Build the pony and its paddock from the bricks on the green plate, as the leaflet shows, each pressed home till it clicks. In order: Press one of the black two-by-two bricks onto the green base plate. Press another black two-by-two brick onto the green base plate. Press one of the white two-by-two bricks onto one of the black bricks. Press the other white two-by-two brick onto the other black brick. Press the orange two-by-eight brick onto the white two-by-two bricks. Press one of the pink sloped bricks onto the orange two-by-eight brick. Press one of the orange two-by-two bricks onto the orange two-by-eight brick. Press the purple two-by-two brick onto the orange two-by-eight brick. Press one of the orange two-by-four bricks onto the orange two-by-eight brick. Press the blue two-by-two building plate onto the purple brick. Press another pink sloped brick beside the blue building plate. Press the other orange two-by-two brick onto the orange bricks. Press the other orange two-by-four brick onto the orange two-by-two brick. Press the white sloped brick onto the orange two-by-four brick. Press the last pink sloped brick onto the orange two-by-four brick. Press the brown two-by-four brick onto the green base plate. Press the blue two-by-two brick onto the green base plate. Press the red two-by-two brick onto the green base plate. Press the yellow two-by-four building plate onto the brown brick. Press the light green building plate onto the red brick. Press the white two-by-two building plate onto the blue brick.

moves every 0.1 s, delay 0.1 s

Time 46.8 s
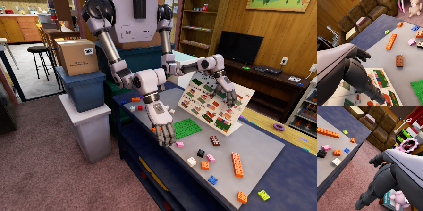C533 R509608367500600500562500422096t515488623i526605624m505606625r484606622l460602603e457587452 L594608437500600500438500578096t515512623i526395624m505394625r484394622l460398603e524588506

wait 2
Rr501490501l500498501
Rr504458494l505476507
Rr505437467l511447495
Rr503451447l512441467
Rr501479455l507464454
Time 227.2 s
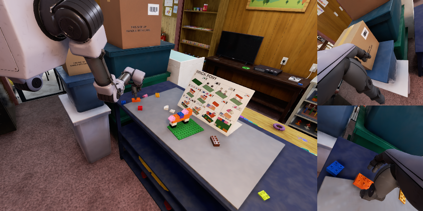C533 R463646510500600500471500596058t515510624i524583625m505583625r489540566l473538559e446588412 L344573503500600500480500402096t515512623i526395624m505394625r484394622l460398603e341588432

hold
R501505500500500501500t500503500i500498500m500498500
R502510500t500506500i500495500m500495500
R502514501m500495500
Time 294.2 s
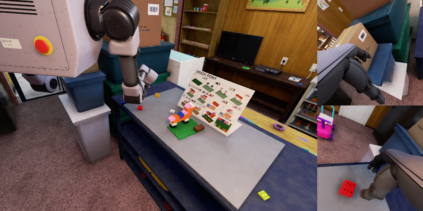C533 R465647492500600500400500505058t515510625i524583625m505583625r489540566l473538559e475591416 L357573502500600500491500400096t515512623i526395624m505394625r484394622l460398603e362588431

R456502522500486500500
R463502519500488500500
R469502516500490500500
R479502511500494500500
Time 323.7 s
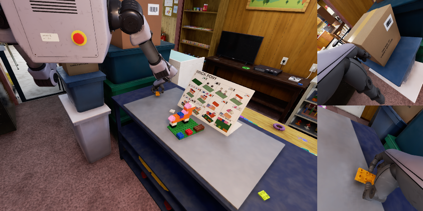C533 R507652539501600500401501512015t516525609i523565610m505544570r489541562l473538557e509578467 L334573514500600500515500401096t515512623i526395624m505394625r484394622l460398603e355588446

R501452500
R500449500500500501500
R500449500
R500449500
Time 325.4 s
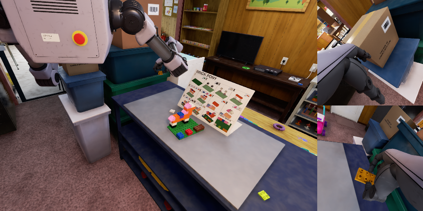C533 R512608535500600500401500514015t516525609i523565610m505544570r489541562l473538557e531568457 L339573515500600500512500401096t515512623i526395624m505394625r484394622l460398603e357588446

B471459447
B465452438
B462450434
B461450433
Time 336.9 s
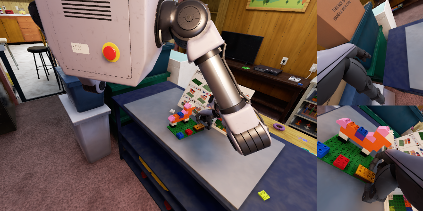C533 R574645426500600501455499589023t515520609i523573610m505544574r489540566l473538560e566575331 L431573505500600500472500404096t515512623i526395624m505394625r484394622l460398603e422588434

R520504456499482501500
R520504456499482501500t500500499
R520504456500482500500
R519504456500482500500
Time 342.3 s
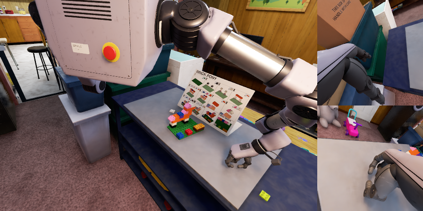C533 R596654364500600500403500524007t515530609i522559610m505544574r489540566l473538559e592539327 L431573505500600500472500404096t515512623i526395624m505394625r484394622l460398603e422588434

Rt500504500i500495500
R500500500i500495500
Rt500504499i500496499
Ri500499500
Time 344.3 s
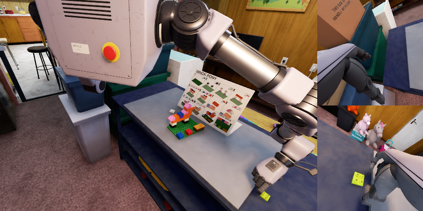C533 R616653337499600501409500458027t516517608i524576610m505544574r489540566l473538560e589545327 L431573505500600500472500404096t515512623i526395624m505394625r484394622l460398603e422588434

R503500495500497500500
hold
hold
hold
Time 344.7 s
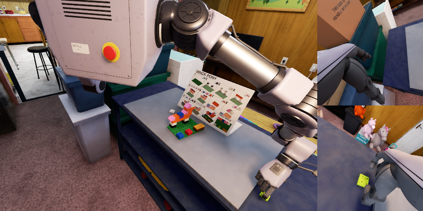C533 R617653334500600500412500452027t516517608i524576610m505544574r489540566l473538560e589546327 L431573505500600500472500404096t515512623i526395624m505394625r484394622l460398603e422588434

R500507501t500503501i500498500
R499514501500499500500t500506501i500495500
R498517502t500506500
R499515501i500495500
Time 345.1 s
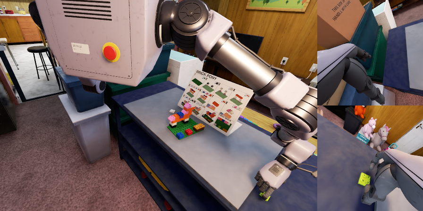C533 R617656335500600500412500452024t516520609i523574610m505544574r489540566l473538560e587550328 L431573505500600500472500404096t515512623i526395624m505394625r484394622l460398603e422588434

R500511500i500495500
R500507500t500501500i500495500
Rt500501500i500495500
Rt500502500i500495500
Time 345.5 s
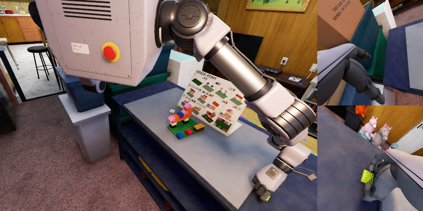C533 R617661335500600500413500451016t516524608i523567610m505544574r489540566l473538560e584557330 L431573505500600500472500404096t515512623i526395624m505394625r484394622l460398603e422588434

Rt500500499i500499499m500500499r500500499l500500499
Rm500500498r500500498l500500498
Rm500500497r500500497
Rt500502500i500498500l500500498
Rm500500498r500500498
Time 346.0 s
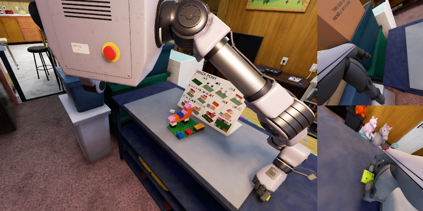C533 R617661335500600500413500451015t516524608i523565609m505544572r489540564l473538557e584557330 L431573505500600500472500404096t515512623i526395624m505394625r484394622l460398603e422588434

hold
Rt500501500
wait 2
R499500500
R499498500
R498495502500501500500
R497492506500503500500
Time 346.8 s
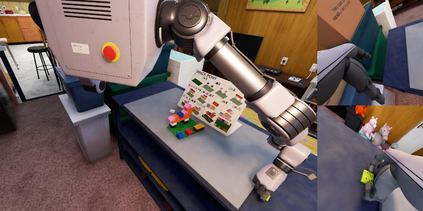C533 R617661335500600500413500451015t515525608i523565610m505544571r489540562l473538557e584556330 L431573505500600500472500404096t515512623i526395624m505394625r484394622l460398603e422588434

R492492513500507500500
R486493520500511500500
R481494526500515500500
R478494532500518500500
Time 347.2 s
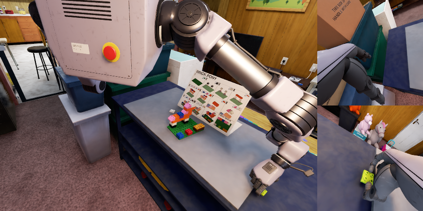C533 R614658340500600500408500460015t515525608i523565610m505544571r489540562l473538557e586551328 L431573505500600500472500404096t515512623i526395624m505394625r484394622l460398603e422588434

R477495534500519500500
R477496533500519501500
R476495533501519501500
R477495533501518500500
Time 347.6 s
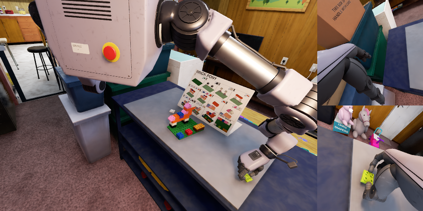C533 R604655353501600499401500486015t515525608i523565610m505544571r489540562l473538557e589546327 L431573505500600500472500404096t515512623i526395624m505394625r484394622l460398603e422588434

R477495534501519500500
R477495534501519501500
R478495532500518501500
R478496533500518500500
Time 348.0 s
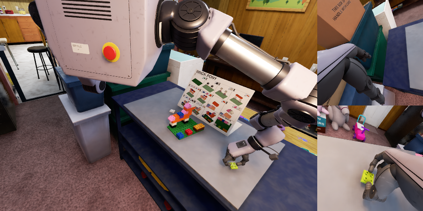C533 R593653368500600500401500513015t515525608i523565610m505544571r489540562l473538557e591542327 L431573505500600500472500404096t515512623i526395624m505394625r484394622l460398603e422588434

R477496534501519500500
R477495533501518500500
R477495533500518500500
R477496533500518500500
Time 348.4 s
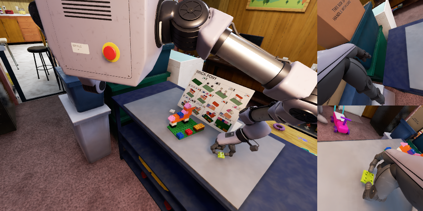C533 R584651381500600499408500539015t515525608i523565610m505544571r489540562l473538557e591541326 L431573505500600500472500404096t515512623i526395624m505394625r484394622l460398603e422588434

R476496533501519500500
R477496532501519500500
R477495533501518500500
R476495534500519500500
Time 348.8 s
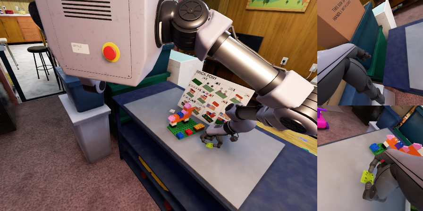C533 R574649395500600499422501562015t515525608i523565610m505544571r489540562l473538557e585548322 L431573505500600500472500404096t515512623i526395624m505394625r484394622l460398603e422588434

R476495534500519500500
R476495534501519500500
R477495534501519500500
R478496532500518500500
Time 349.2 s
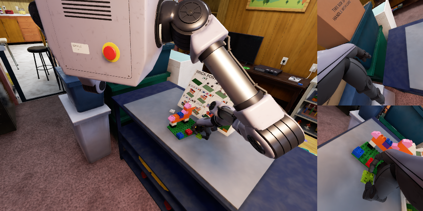C533 R563647409499600500441500581015t515525608i523565610m505544571r489540562l473538557e568564319 L431573505500600500472500404096t515512623i526395624m505394625r484394622l460398603e422588434

R481497528500515499500
R485500522500512499500
R491504514500508500500
R495508506500504500500
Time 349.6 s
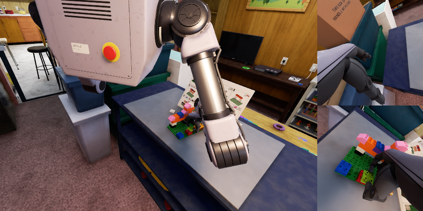C533 R555646421500600500461500592015t515525608i523565610m505544571r489540562l473538557e547580323 L431573505500600500472500404096t515512623i526395624m505394625r484394622l460398603e422588434

R499506502
hold
hold
hold
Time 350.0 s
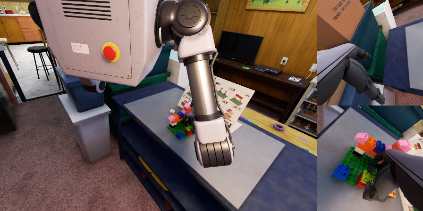C533 R553648423500600500465500594015t515525608i523565610m505544571r489540562l473538557e542583325 L431573505500600500472500404096t515512623i526395624m505394625r484394622l460398603e422588434

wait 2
R500500499
hold
R500500499
hold
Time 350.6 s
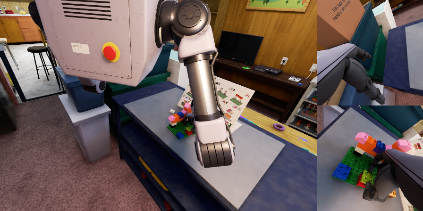C533 R553648422500600500464500593015t515525608i523565610m505544571r489540562l473538557e542583325 L431573505500600500472500404096t515512623i526395624m505394625r484394622l460398603e422588434

hold
R501503501
R501506501500500499500
R500506501
R500504500
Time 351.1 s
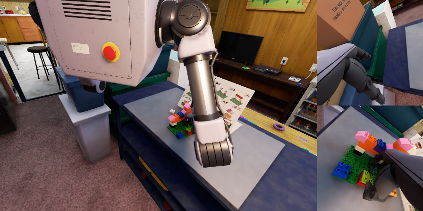C533 R554650423500600500464500593015t515525608i523565610m505544571r489540562l473538557e541583326 L431573505500600500472500404096t515512623i526395624m505394625r484394622l460398603e422588434

R501503500
R501502501
R499501500
R498501499
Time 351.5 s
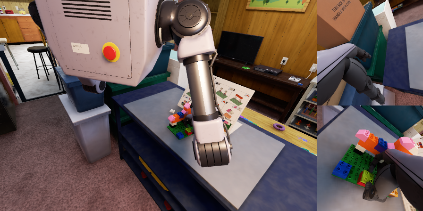C533 R554651423500600500464500593015t515525608i523565610m505544571r489540562l473538557e541584326 L431573505500600500472500404096t515512623i526395624m505394625r484394622l460398603e422588434

R499501498
R501501497
R502501499
R501501501
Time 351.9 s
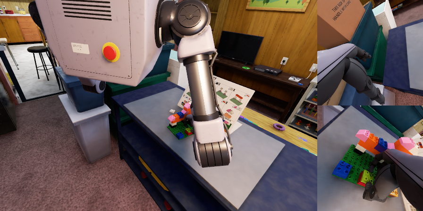C533 R554651422500600500464500593015t515525608i523566610m505544571r489540562l473538557e541584326 L431573505500600500472500404096t515512623i526395624m505394625r484394622l460398603e422588434

hold
R499502501
R499502500
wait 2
R499503499t501506498i500493498
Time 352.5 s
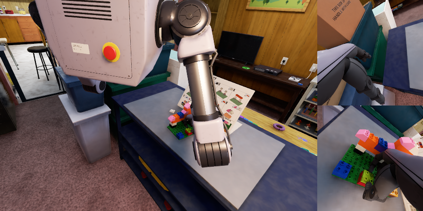C533 R554651422500600500464500593015t515525608i523565609m505544571r489540562l473538557e541584326 L431573505500600500472500404096t515512623i526395624m505394625r484394622l460398603e422588434

R499504499t502513495i499487494m500500498r500501499l500501499
R499505499t503521491i499480489m500500497r500500497l500500498
R499506499m500500497r500500497l500500498
R499507499t503522491i498479488m500500497r500501497l500500498
R499507499m500500497r500501497l500501498
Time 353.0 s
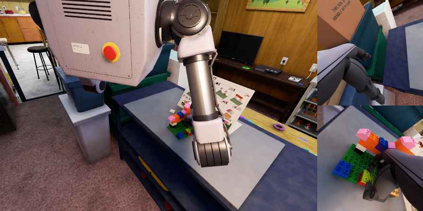C533 R554651422500600500465500593015t515525608i523565609m505544568r489541560l473538555e540584326 L431573505500600500472500404096t515512623i526395624m505394625r484394622l460398603e422588434

Ri498479489m500500497l500501498
hold
Rm500501498r500501499l500501498
hold
Rt502517494i499484492
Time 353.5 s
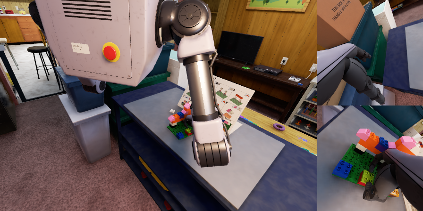C533 R554652422501600500465500594015t515525608i523565609m505545563r488542557l472540551e540584326 L431573505500600500472500404096t515512623i526395624m505394625r484394622l460398603e422588434

R500504499500500500500t501506498i500494498m500500501l500500501
R500501500t500499500i500500501m500499501r500499501l500499501
Ri500501500
R500500500t500498500
Ri500502500
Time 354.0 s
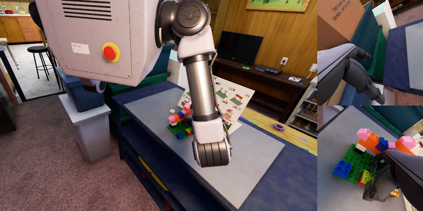C533 R554652422500600500465500594016t515524608i523566609m505544564r488542557l473539552e540584326 L431573505500600500472500404096t515512623i526395624m505394625r484394622l460398603e422589434

R500498500t500497500i500503500
R500494500t500494500i501508500m500500504r500499503l500499503
R500487500i501508500m500500506r500499505l500499505
R500477501m500500506r500499506l500499505
R499468503m500500506r500499505l500500504
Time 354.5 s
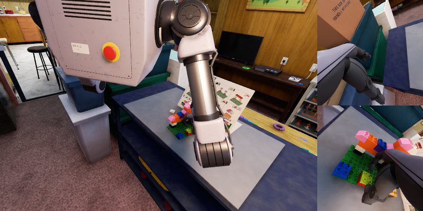C533 R554649422501600500465500594025t515518608i523573609m505544568r489541560l473538555e542583325 L431573505500600500472500404096t515512623i526395624m505394625r484394622l460398603e422588434

R498459506500499500500
R497455510500497500500r500500502
R495455518500495500500m500500501l500500501
R493459526500493500500
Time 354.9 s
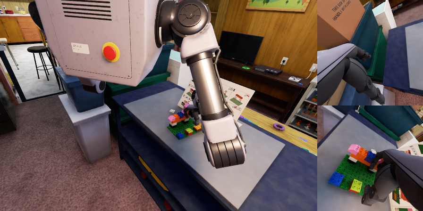C533 R553633425501600500463500593027t515517608i524575609m505544573r489540565l473538559e549580324 L431573505500600500472500404096t515512623i526395624m505394625r484394622l460398603e422588434

R490471536500491500500
R487482543500489501500
R485491547500488501500
R485496549500487500500
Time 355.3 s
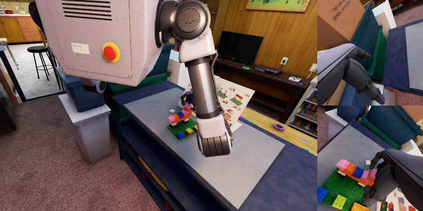C533 R549620438501600500452500588027t515517608i524575609m505543574r489540566l473538560e545589341 L431573505500600500472500404096t515512623i526395624m505394625r484394622l460398603e422588434

R485500550500486500500
R484502550500486500500
R485508547499488500500
R486516544499489500500
